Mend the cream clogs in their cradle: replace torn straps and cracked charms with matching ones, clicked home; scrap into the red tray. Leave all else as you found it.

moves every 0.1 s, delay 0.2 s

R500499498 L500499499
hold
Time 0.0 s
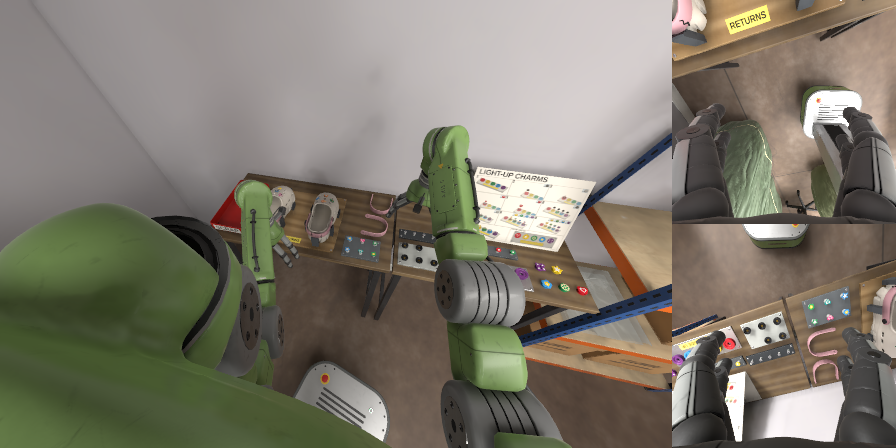C552 R557629358500600500413500549126t518426647i518574647m482574647r482426647e552582282 L447657347500600500587500451126t518574647i518426647m482426647r482574647e459616274 E529552

hold
L501499498
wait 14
R501500498 L501499499t500499500i500501500m500501500r500499500
R504501494500503500500t500506500i500494500m500494500r500506500 L505499501t500494500i500506500m500506500r500494500
R507504488500506500500t500512500i500489500m500489500r500511500 L512499505t500488500i500512500m500512500r500488500
R514508479500512500500i500489500m500489500r500511500 L523498511499499501500t500488500i500512500m500512500r500488500
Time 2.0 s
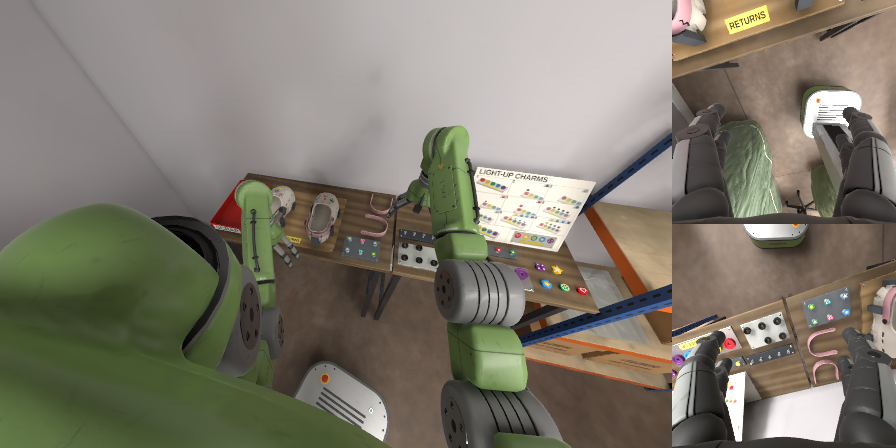C552 R558630357500600500413500550126t518427647i518573647m482573647r482428647e552582282 L448657347500600500587500451126t518572647i518428647m482428647r482572647e459616274 E529552

R520513470500518500500t500509499i500489499m500489499r500511499 L533497516498498501500t500491500i500511500m500511500r500489500
R526517462500523500500t500506500i500489500m500489500r500511500 L543497520498498501500t500494500i500511500m500511500r500489500
R529519457500526500500t500505500i500489500m500489500r500511500 L549497524498497500500t500495500i500511500m500511500r500489500
R530520455500527500500t500506500i500488500m500488500r500512500 L551497525498497500500t500495500i500511500m500511500r500489500e513491532
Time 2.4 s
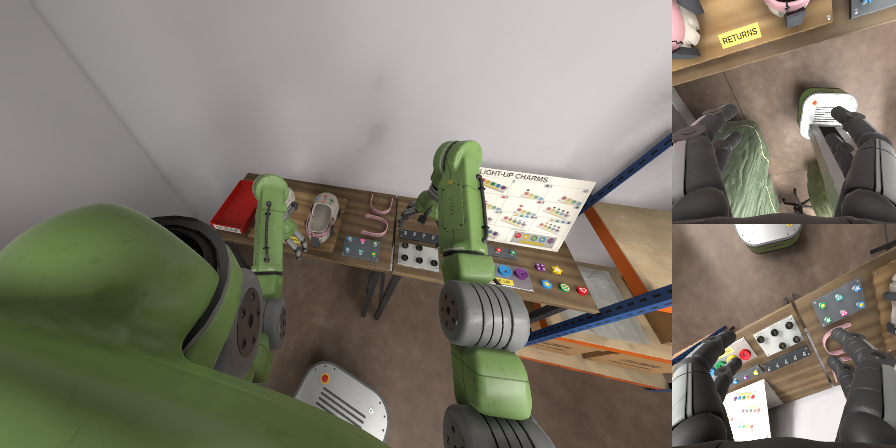C552 R565635346500600500428500569101t518441646i518558647m482558647r482442647e555591272 L460657354498600497588500453101t518559647i518442647m482442647r482558647e461613281 E529552

R530521454499528500500t500507500i500489498m500489498r500511498e505515480 L551497525498497501500t500494500i500511498m500511498r500489498e516492534
R530521454499528500500t500508500i500489494m500489494r500511494e507519464 L551497518498497501500t500493500i500511494m500511494r500489494
R531520454500528500500t500508500i500488488m500488488r500512488 L551496509498497501500t500492500i500512489m500512489r500488489
R531522453500527500500t500508499i500487486m500487486r500513486 L549497494497497501500t500491498i500513486m500513486r500487486
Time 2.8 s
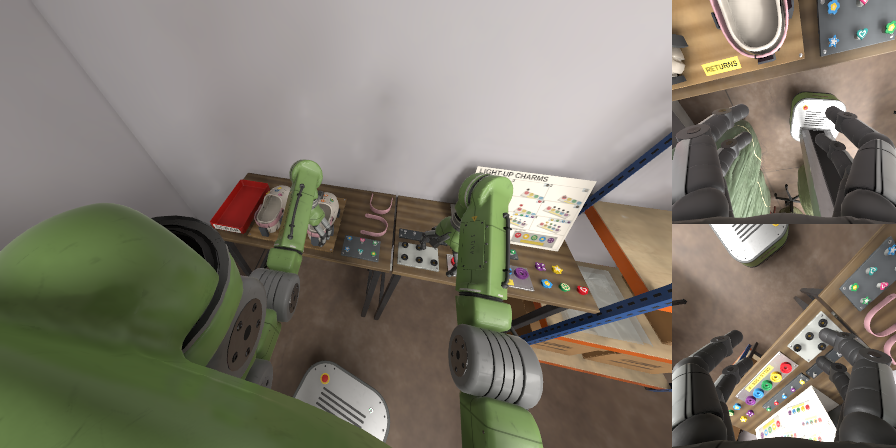C552 R576642331500600500455500589082t518447647i518545646m482545646r482455646e557598260 L478656363497600493590500457083t518553647i518454646m482454646r482545646e465610292 E529552

R530520454499527500500t500509494i500489489m500489489r500511489 L547495481497496501500t500491494i500511489m500511489r500489489
R530521453499528500500t500509491i500489494m500489494r500511494 L546496472496495501500t500491491i500510494m500510494r500490494
R529520455499527500500t500510488i500490498m500490498r500510498 L545496468496495501500t500491488i500509498m500509498r500491498
R527518460499525500500t500511489i500495500m500495500r500505500e500509487 L541496469496496501500t500488489i500506500m500506500r500494500e514491495
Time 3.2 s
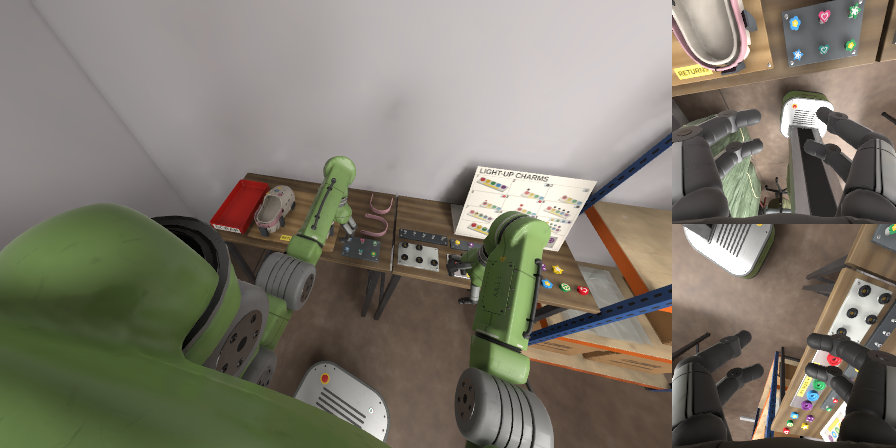C552 R590651309500600501499499600052t518460642i518529631m482529631r482471631e558609241 L501654358495599488593500462053t518540642i518471631m482471631r482529631e474603296 E529552

R523516466499521500500t500510492i500495500m500495500r500505500 L535497474496497501500t500490493i500505500m500505500r500495500
R515511476500515499500t500508496i500496500m500496500r500504500 L525498482497497501500t500492497i500505500m500505500r500495500
R509507485500509499500t500508499i500496500m500496500r500504500 L515499488t500493499
R503502493t500506500 L506499494t500494500
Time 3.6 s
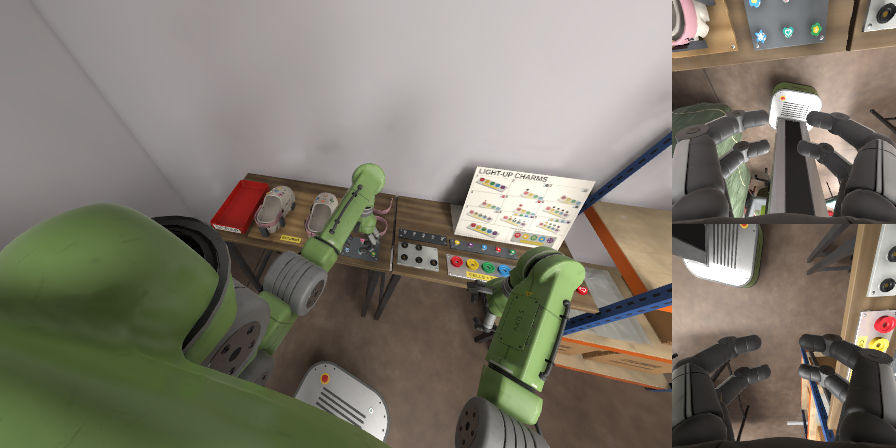C552 R599658297499600500527500596035t518471631i518522631m482522631r482478631e558613235 L515653349493598483594501466035t518529631i518478631m482478631r482522631e478600294 E529552

R500500497t500505500 Lt500495500
Rt500504500 Lt500496500
Rt500501499i500496498m500496498r500504498 L499499500t500499499i500503499m500503499r500497499
Rt500505497i500489495m500489495r500511495 Lt500495497i500509496m500509496r500491496
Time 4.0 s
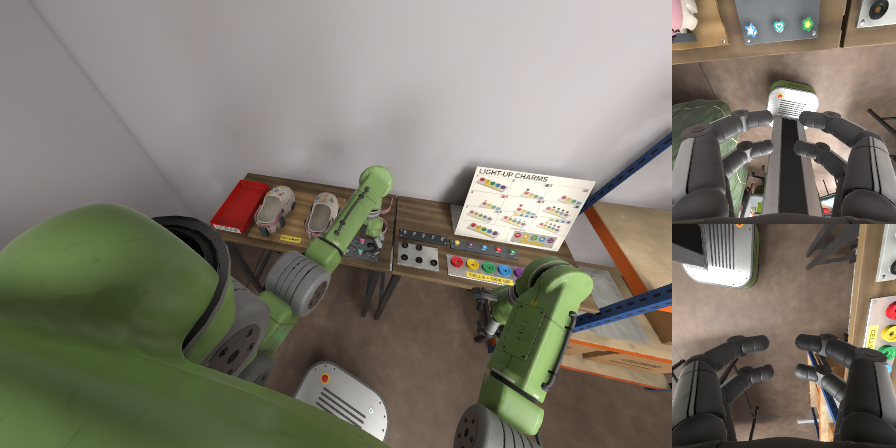C552 R601659294500600500532500595024t518479631i518519631m482519631r482481631e557615232 L518653346493598482595501468024t518521631i518481631m482481631r482519631e479599294 E529552

Rt500501500i500501500m500501500r500499500 Lt500499500i500499500m500499500r500501500
Ri500503502m500503502r500497502 L499499499i500497501m500497501r500503501
R499499499500501500500 Li500495502m500495502r500505502
hold
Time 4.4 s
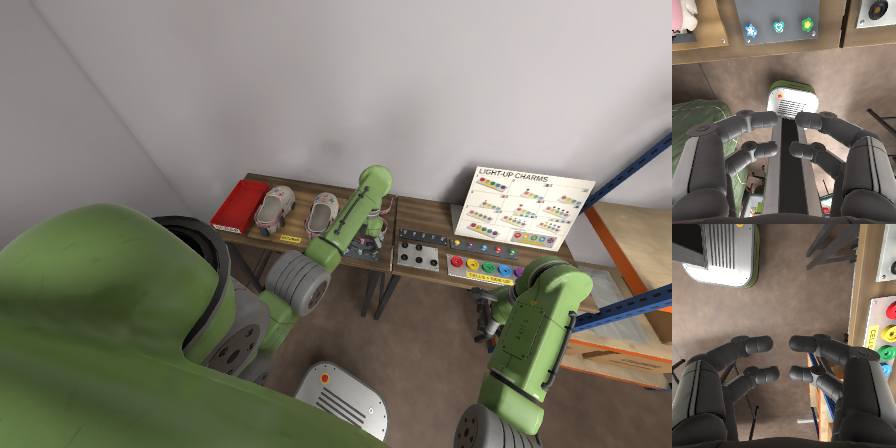C552 R601659294500600500532500595018t518482630i518516629m482516629r482484629e557615232 L518653347493598482595500468020t518519630i518483630m482483630r482517630e479599294 E529552

R499499499500500500500 L499499499
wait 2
E492502
E468508
E435516
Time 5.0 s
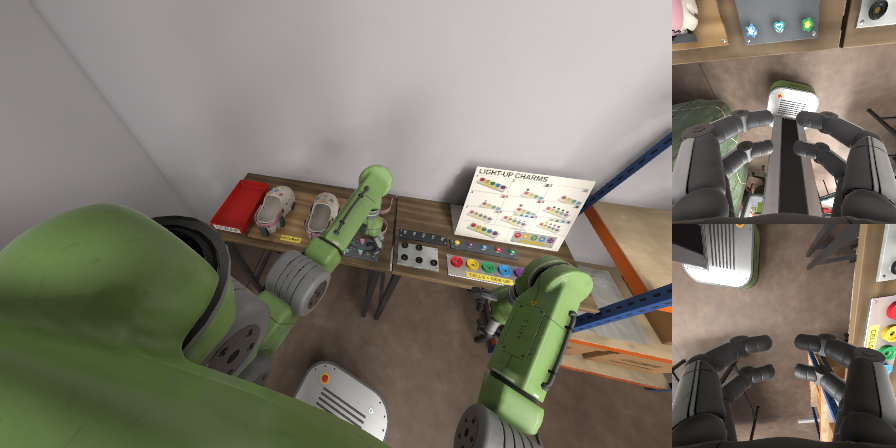C552 R600659294500600500532500595021t518481630i518518631m482518631r482482631e557615232 L518653347493598482595500468022t518519631i518481631m482481631r482519631e479599294 E529552

E405523
E391526
E396524
E423518
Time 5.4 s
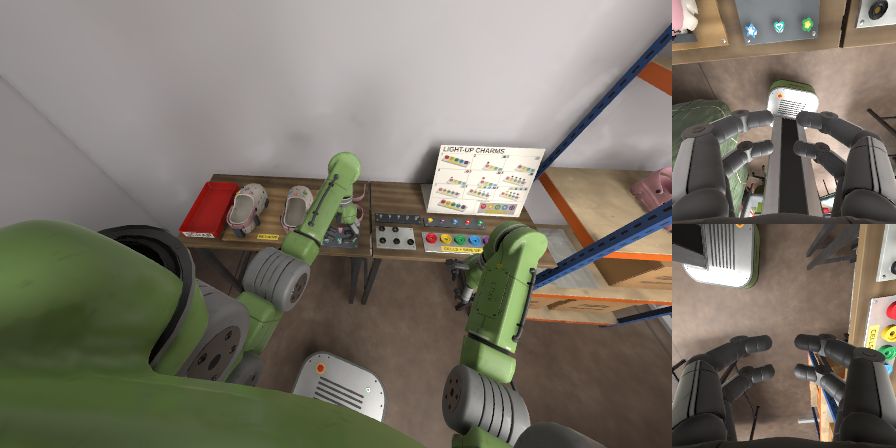C555 R585658314500600500512500599021t518481630i518518631m482518631r482482631e556614245 L494652349497598481599500488022t518519631i518481631m482481631r482519631e467598289 E517555

hold
hold
hold
R500499499
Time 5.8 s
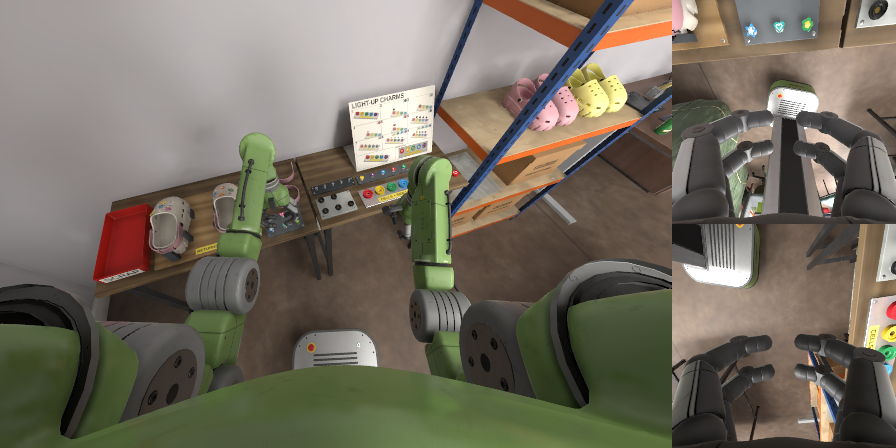C560 R549657343500600500475500597021t518481630i518518631m482518631r482482631e547612268 L451650341504598481597500525022t518519631i518481631m482481631r482519631e448596276 E496560

hold
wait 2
B501502500
B503508501
B506516502
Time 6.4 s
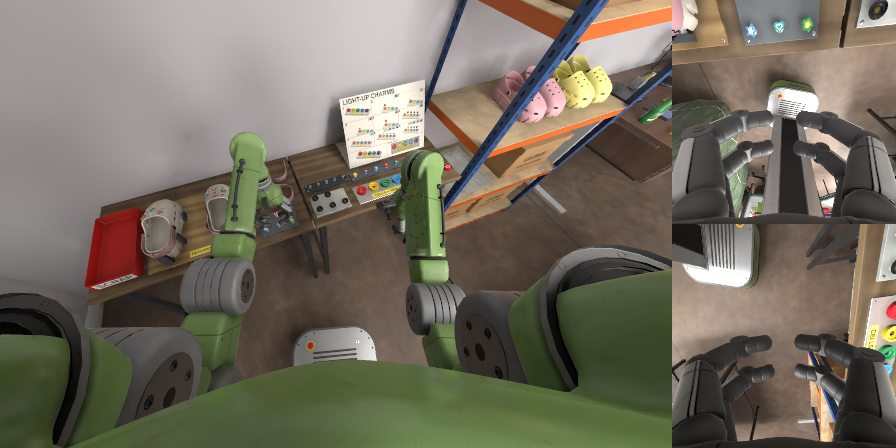C560 R547656343500600500474500596021t518481630i518518631m482518631r482482631e546612268 L449650341505598481596500526022t518519631i518481631m482481631r482519631e447596275 E495560

B509525504
B513533505
B516541506
B519548507
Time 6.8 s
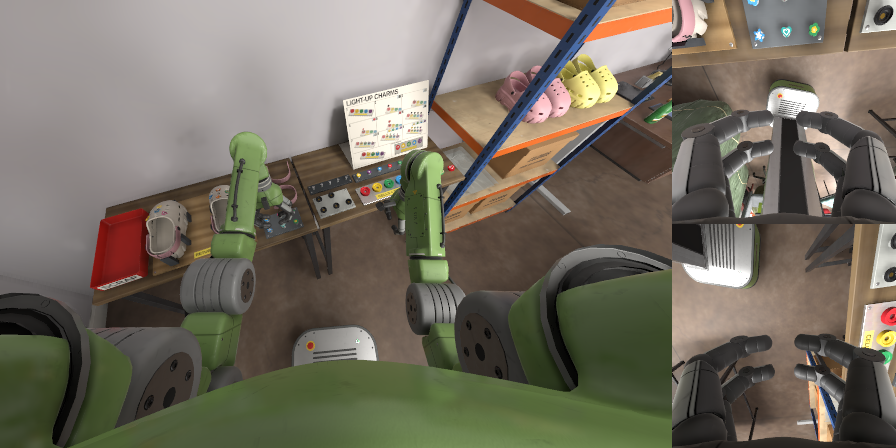C560 R546657344499600500474500596021t518481630i518518631m482518631r482482631e544612269 L448650341504598481596501526022t518519631i518481631m482481631r482519631e445596276 E495560

B520554508
B522559508
B523563509
B525566510
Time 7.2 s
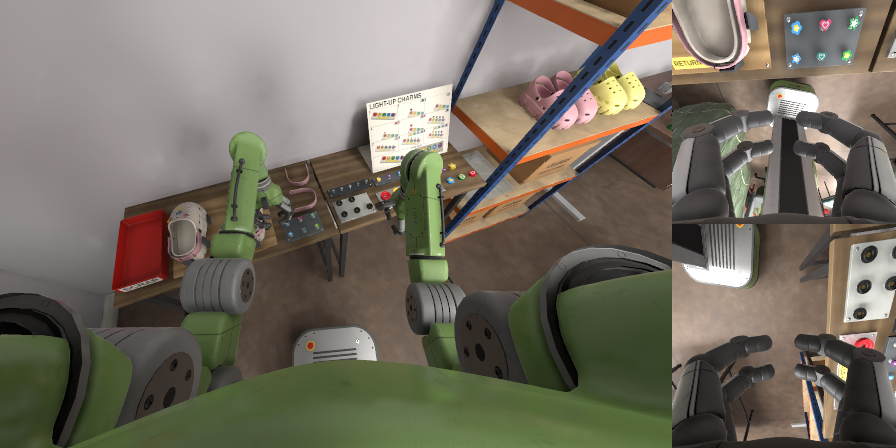C560 R547657343500600500474500596021t518481630i518518631m482518631r482482631e545612268 L449650341505598481596501526022t518519631i518481631m482481631r482519631e446596275 E495560

B525567510
B526568510
B526567509
B525565509
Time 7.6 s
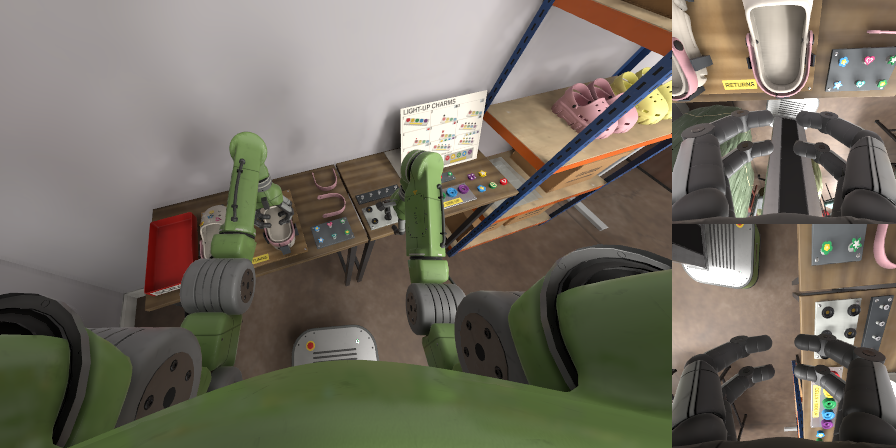C560 R547656343500600500474500596021t518481630i518518631m482518631r482482631e542612270 L449650341505598481596500526022t518519631i518481631m482481631r482519631e443596276 E495560

B523562509
L502499498500500500500 B522559509
B520553508
B518547507
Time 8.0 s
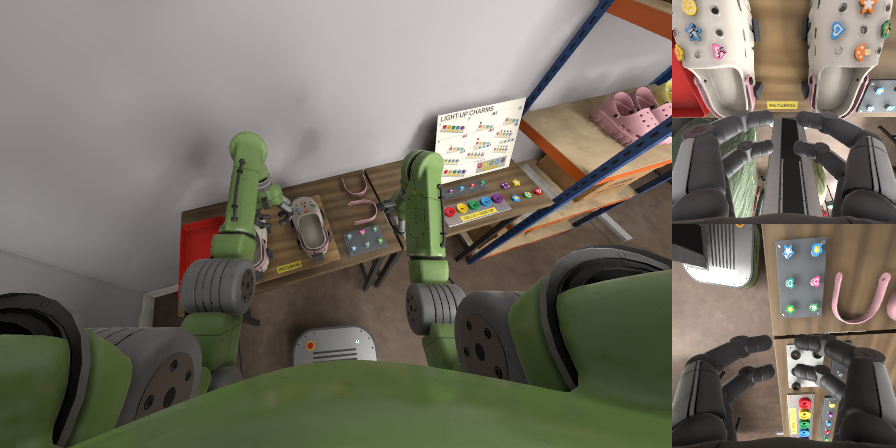C560 R548656343500600500474500596021t518481630i518518631m482518631r482482631e544612269 L450651340505598481596500526022t518519631i518481631m482481631r482519631e445596275 E495560

B515539506
B513533504
B509524503
B506515502
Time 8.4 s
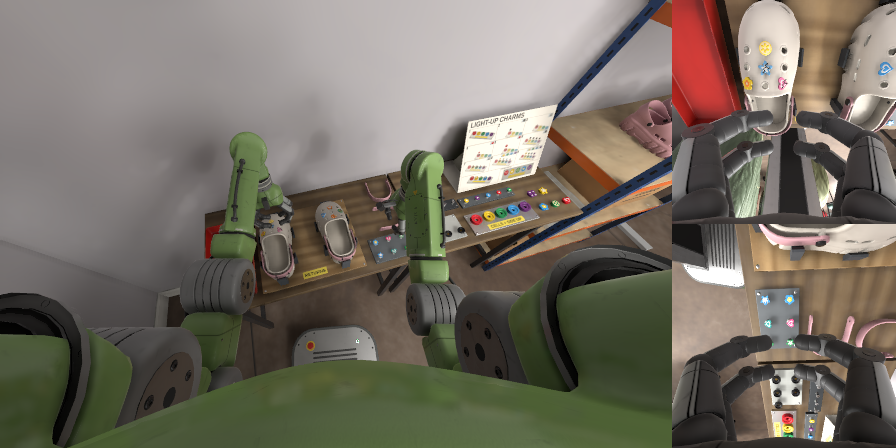C560 R548656343500600500474500596021t518481630i518518631m482518631r482482631e548612268 L450651340505598481596500526022t518519631i518481631m482481631r482519631e448596275 E495560

B502507501
L503498498
hold
hold
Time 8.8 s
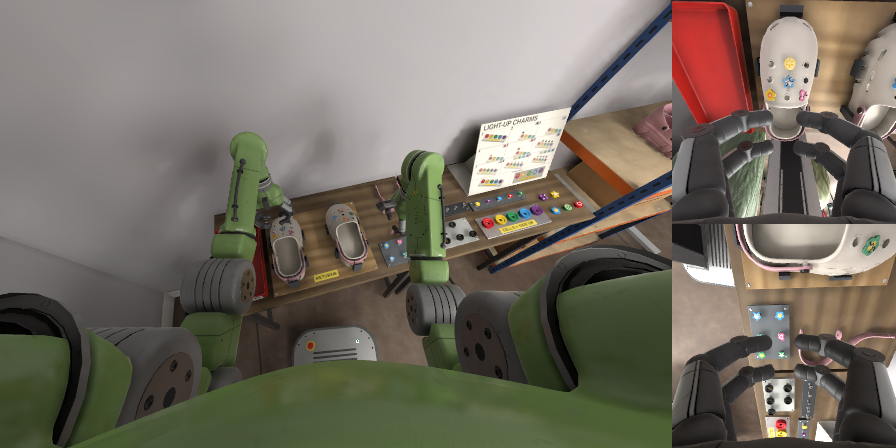C560 R548656343500600500474500596021t518481630i518518631m482518631r482482631e547612267 L450651340505598481596500526022t518519631i518481631m482481631r482519631e448596274 E495560

hold
hold
hold
hold
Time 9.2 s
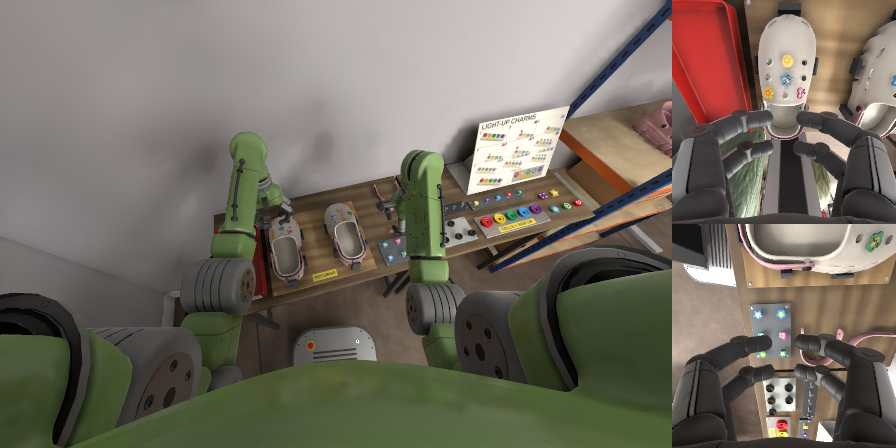C560 R547657343500600500474500596021t518481630i518518631m482518631r482482631e546612269 L449650341505598481596500526022t518519631i518481631m482481631r482519631e447596276 E495560

hold
hold
hold
R500502499 L500502499
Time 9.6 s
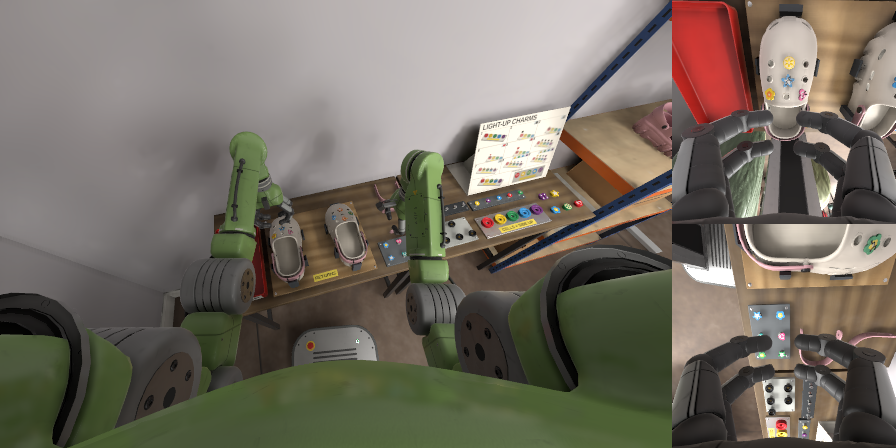C560 R547656343500600500474500596021t518481630i518518631m482518631r482482631e546612268 L449650340505598481596500526022t518519631i518481631m482481631r482519631e447596275 E495560

R500508499e500508501 L500508499e500508501
R499515499e500516501 L500515499e500516501
R500520499e500521501 L500520499e500521501
R500518499e500519501 L500518499e500519501
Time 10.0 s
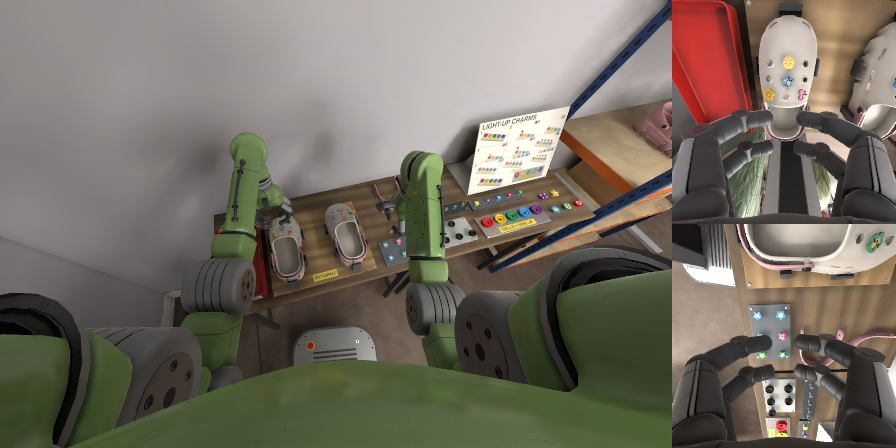C560 R547657343500600500474500596021t518481630i518518631m482518631r482482631e546613268 L449651341505598481596500526022t518519631i518481631m482481631r482519631e447596275 E495560

R500511499e500512501 L500511499e500512501
hold
R500499499
hold
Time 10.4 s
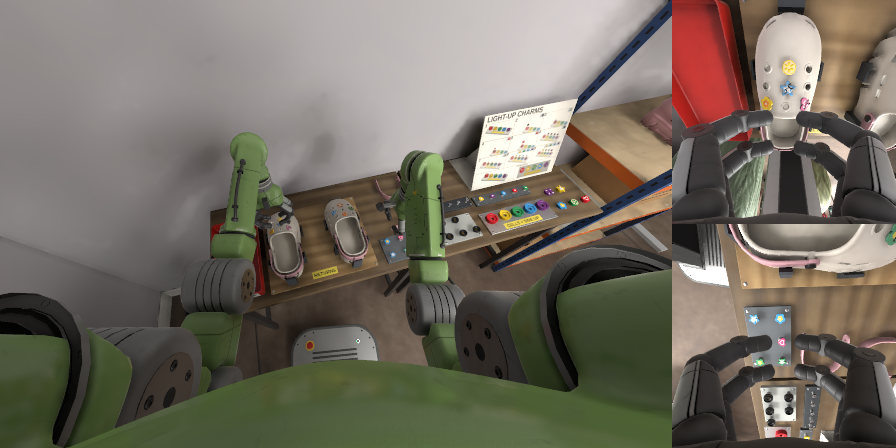C560 R547657343500600500474500596021t518481630i518518631m482518631r482482631e546612268 L449651340505598481596500526022t518519631i518481631m482481631r482519631e447596275 E495560

hold
hold
hold
hold
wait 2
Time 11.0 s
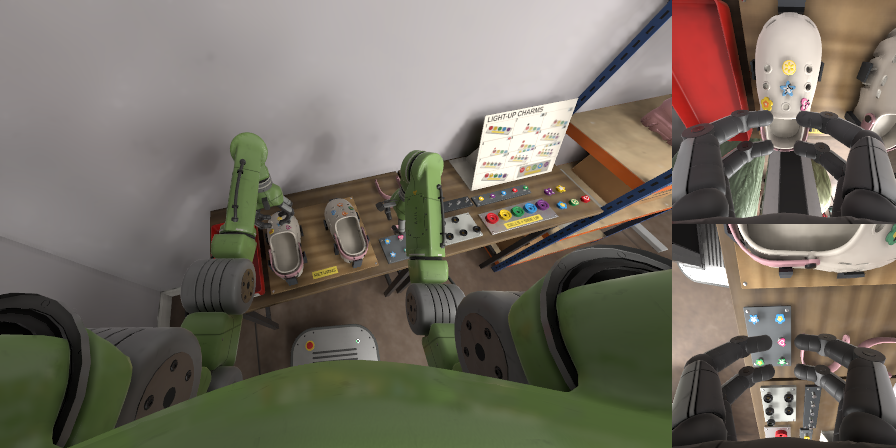C560 R547657343500600500474500596021t518481630i518518631m482518631r482482631e546613268 L449651341505598481596500526022t518519631i518481631m482481631r482519631e447596275 E495560

hold
R501503497500500499500 L500501500499500500500
R502509494501500498500 L500504501498500499500
R504518489501500497500 L500508504497500499500
R507526484501500495500 L499512505496500499500
R509533479502500493500 L499514506496500499500
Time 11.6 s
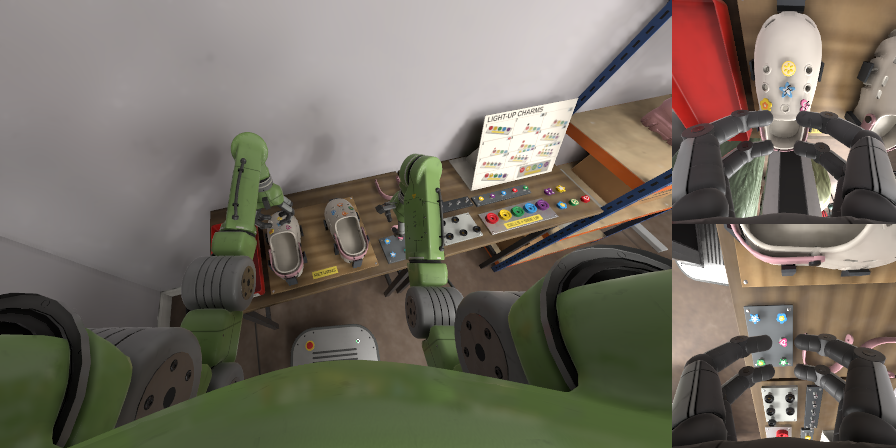C560 R548659342502600501474500596021t518481630i518518631m482518631r482482631e546614267 L450652341506598479596500526022t518519631i518481631m482481631r482519631e447596277 E495560

R510538476502500492500 L500514506496499498500
R510536477502500493500 L500510504497499498500
R508531481502499494500 L500506502498500499500
R506521486502499496500
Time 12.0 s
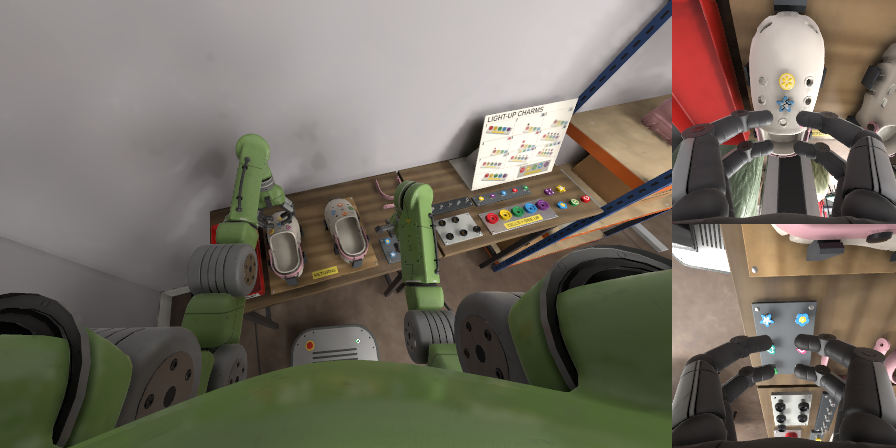C560 R553675333512599503474500596021t518481630i518519631m482519631r482482631e546623254 L449658344508596472596500527022t518519631i518481631m482481631r482519631e446597284 E495560

R503513491501500497500
R502505495
L500500499
hold
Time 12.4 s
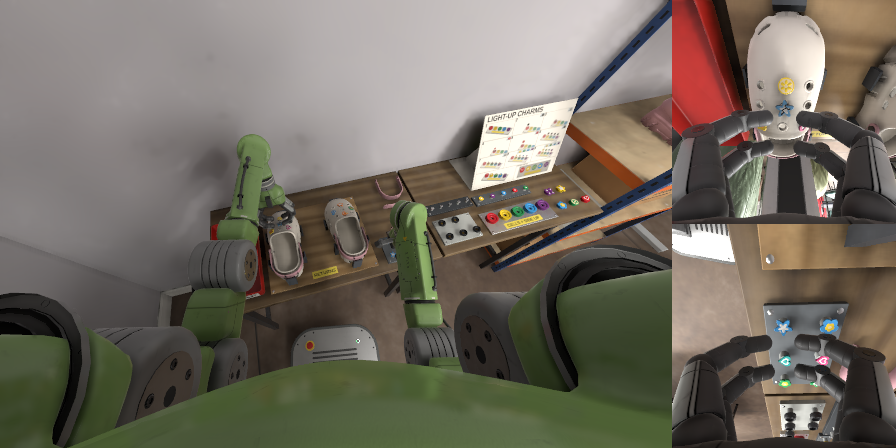C560 R554682329517599505473500596021t518481630i518519631m482519631r482482631e546625249 L449659344508596472596500527022t518519631i518481631m482481631r482519631e446597285 E495560

R500500500
hold
hold
hold
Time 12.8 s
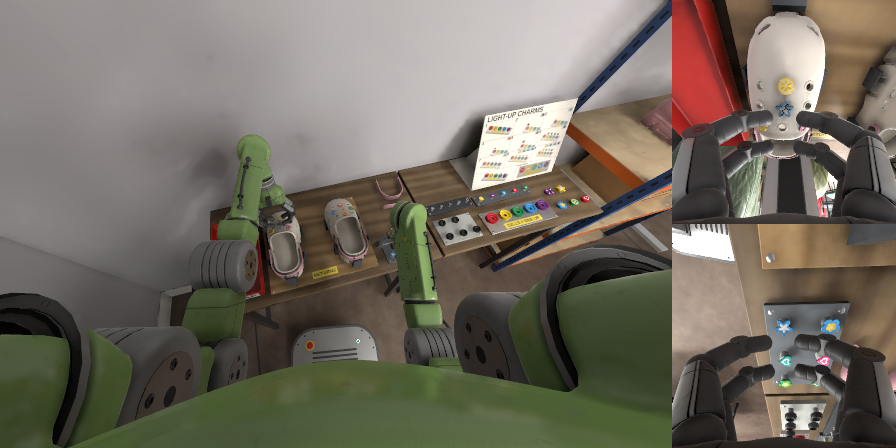C560 R555682329517598505473500596021t518481630i518519631m482519631r482482631e546625249 L449659344508596472596500527022t518519631i518481631m482481631r482519631e446597285 E495560

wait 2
R500502499 L501502499
R499506499 L501506498
R499509499 L501509496499500500500
R499510499 L501510496
R500508499 L501508497
